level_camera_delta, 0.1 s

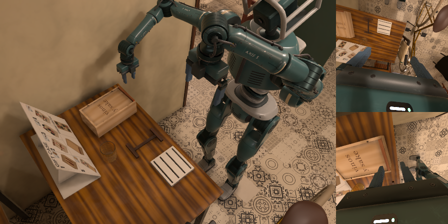R -171 1076 1055, 0 100 0, 73 0 69, 45. L 124 604 558, 0 100 0, 64 0 -77, 110. Base. Camera 2025, 3 79 61, 100 -4 0

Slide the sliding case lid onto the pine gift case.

R510482510500500499500 B500500500
